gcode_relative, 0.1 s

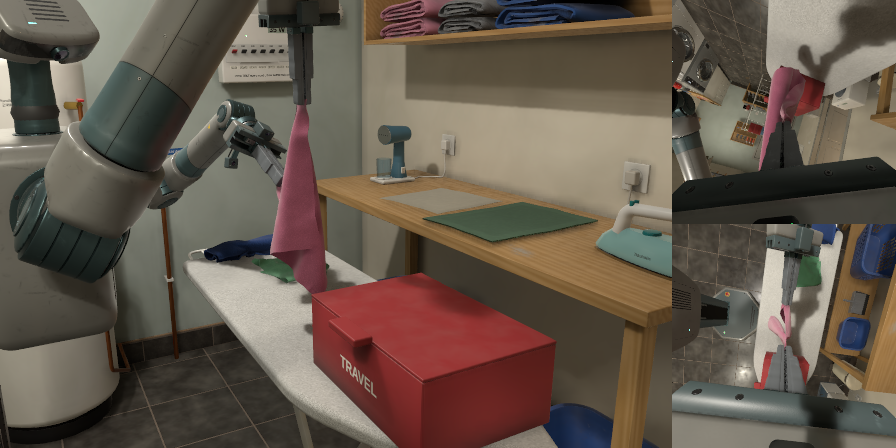R 476 -28 1317, 5 10 -99, 100 1 5, 2. L 478 89 1151, 4 -91 -41, 88 23 -42, 2. Base. Camera 37 -1008 1369, 44 86 -25, 89 -46 -2

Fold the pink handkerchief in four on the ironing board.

T1 G91 G1 X0.0 Y0.0 Z0.0 A0.0 B0.0 C0.0 S3.0
T2 G91 G1 X0.1 Y-0.4 Z0.2 A0.0 B0.0 C0.0 S24.8
